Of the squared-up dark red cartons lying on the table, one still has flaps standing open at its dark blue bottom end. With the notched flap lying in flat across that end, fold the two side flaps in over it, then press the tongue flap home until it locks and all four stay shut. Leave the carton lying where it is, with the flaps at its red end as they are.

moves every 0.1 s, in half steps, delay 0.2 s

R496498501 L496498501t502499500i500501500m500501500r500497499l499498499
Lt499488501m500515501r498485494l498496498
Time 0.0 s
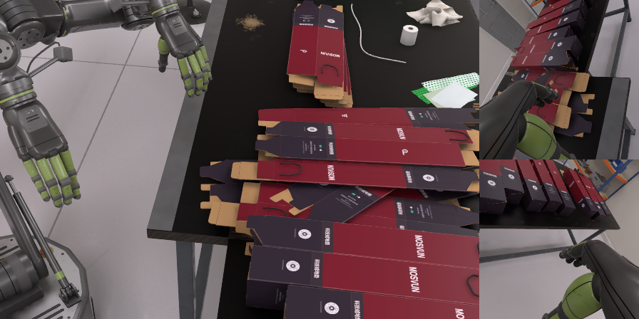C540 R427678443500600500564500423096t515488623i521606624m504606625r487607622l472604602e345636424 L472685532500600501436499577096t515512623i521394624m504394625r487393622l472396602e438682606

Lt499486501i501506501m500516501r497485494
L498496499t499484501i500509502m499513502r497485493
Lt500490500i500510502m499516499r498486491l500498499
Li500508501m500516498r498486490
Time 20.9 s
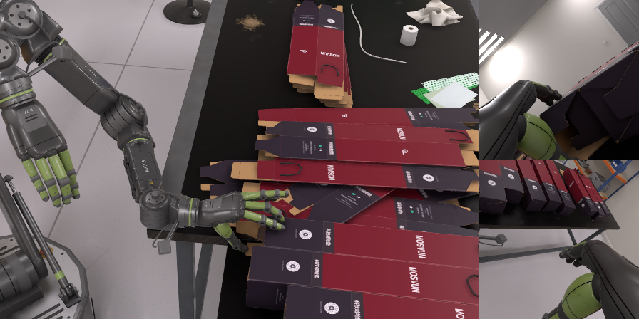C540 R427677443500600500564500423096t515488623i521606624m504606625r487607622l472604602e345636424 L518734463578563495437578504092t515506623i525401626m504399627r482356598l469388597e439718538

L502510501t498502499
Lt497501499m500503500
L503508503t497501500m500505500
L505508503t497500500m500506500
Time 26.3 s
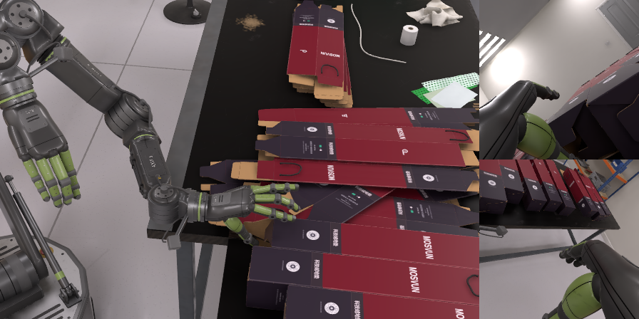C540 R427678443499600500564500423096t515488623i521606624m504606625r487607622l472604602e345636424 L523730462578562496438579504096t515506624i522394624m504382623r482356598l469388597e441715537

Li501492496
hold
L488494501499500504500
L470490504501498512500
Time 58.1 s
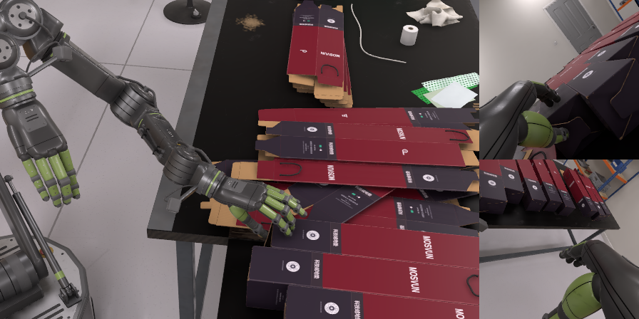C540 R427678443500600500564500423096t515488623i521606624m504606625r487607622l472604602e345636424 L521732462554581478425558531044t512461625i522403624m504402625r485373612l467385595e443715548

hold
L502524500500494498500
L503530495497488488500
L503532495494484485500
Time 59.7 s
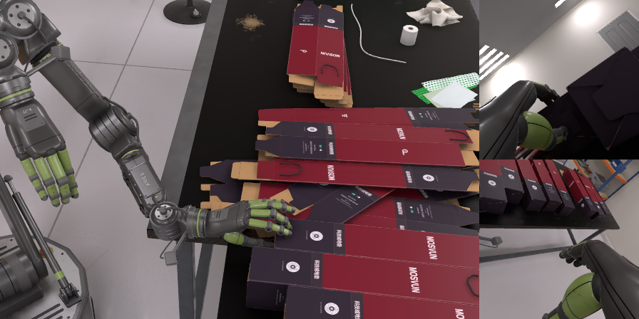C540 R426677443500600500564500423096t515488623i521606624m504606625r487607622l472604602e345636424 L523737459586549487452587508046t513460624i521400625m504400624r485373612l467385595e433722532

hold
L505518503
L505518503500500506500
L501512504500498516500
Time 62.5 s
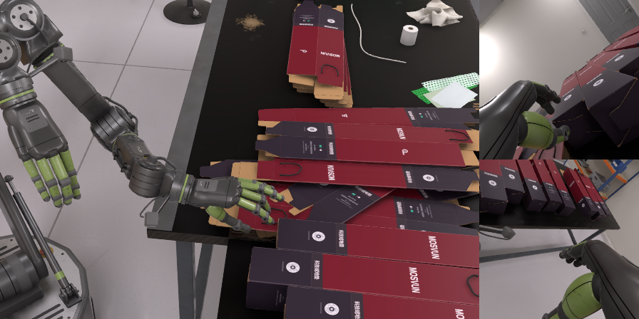C540 R427678443499600500564500423096t515488623i521606624m504606625r487607622l472604602e345636424 L512724460564577492424564511036t515461624i521404625m502417624r485373612l467385595e432723535

L453466516t500545498i500488499m501480501r502512505l503504503
L453466516m500482499l502494497
L453466516500500502500i500493498m500490499l501496498e498506509
L456470515
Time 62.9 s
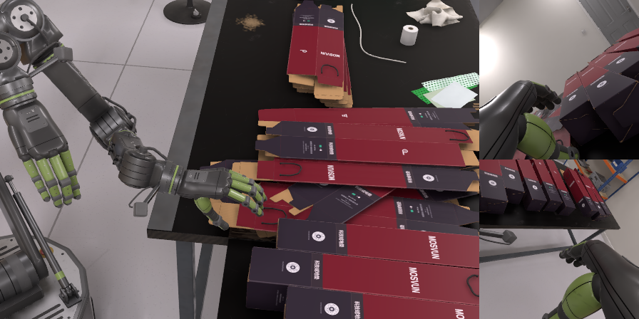C540 R427678443499600500564500423096t515488623i521606624m504606625r487607622l472604602e345636424 L505720463563577492424564511083t515500625i521402626m504403626r487397621l471399604e431725537

L471482509
hold
hold
hold
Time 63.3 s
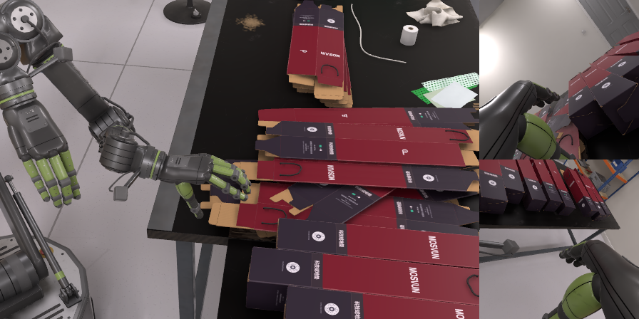C540 R427678443499600500564500423096t515488623i521606624m504606625r487607622l472604602e345636424 L497714466562578492423563511096t515512623i521398626m504394625r487393621l472395602e430726539

hold
hold
hold
hold
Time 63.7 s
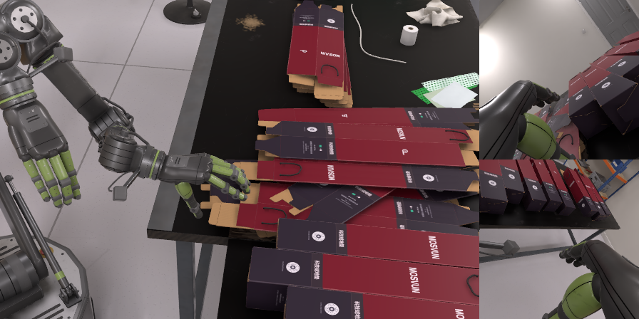C540 R427678443499600500564500423096t515488623i521606624m504606625r487607622l472604602e345636424 L497714466562578492423563511096t515512623i521399626m504394625r487393621l472396602e430726539

hold
hold
hold
hold
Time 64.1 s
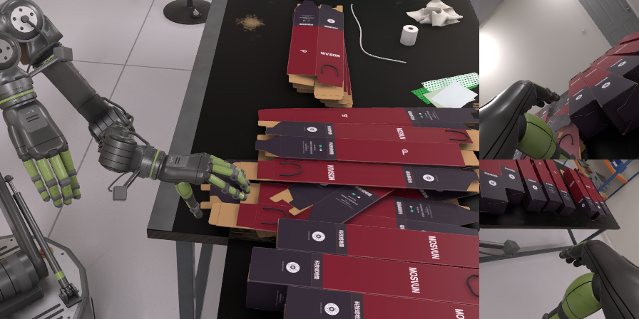C540 R427678443499600500564500423096t515488623i521606624m504606625r487607622l472604602e345636424 L497714466562578492423563511096t515512623i521399626m504394625r487393621l472396602e430726539

done
